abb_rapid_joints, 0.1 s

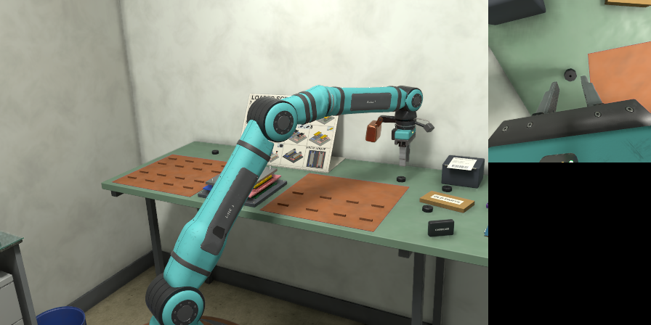R joints 47 33 65 0 82 -120, 686 -666 77, 0 0 -100, -96 29 0, 42. Base. Camera -1101 -532 683, 92 23 -32, 22 -97 -7
MoveAbsJ [46.8,32.8,64.7,0.1,82.4,-119.7], vmax, fine, tool0;
g_MoveTo 42.4;
Set_base [0.0,0.0,0.0];

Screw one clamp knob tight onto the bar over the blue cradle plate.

MoveAbsJ [46.7,32.9,65.7,-0.2,81.2,-119.8], vmax, fine, tool0;
Set_base [-0.1,0.0,0.0];
